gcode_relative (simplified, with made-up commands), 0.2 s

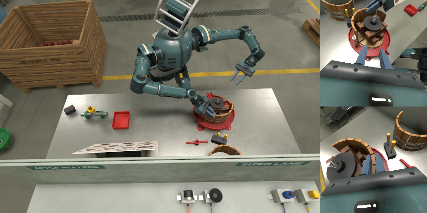R 560 -1 168, 64 50 -59, 60 -80 -2, 12. L 437 234 233, 21 -76 -62, -96 -26 0, 34. Base. Camera 936 -492 1116, -51 20 -84, 43 90 -5

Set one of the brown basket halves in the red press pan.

T1 G91 G1 X-0.1 Y-0.5 Z-5.5 A0.0 B0.0 C0.0 S0.5
